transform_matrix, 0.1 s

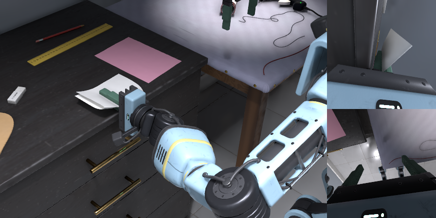R 497 45 159, 0 0 -100, 0 -100 0, 110. L 608 452 50, 100 2 0, 0 -3 100, 2. Camera -150 1082 780, 52 -59 -62, -74 -68 2
right matrix: 1.000 -0.001 -0.001 0.497 -0.001 -1.000 0.000 0.045 -0.001 0.000 -1.000 0.159; gripper: 0.110
left matrix: -0.016 -0.003 1.000 0.608 0.999 -0.034 0.016 0.452 0.034 0.999 0.003 0.050; gripper: 0.002

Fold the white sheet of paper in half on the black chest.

left matrix: -0.014 0.004 1.000 0.608 0.884 -0.468 0.015 0.446 0.468 0.884 0.003 0.050; gripper: 0.005
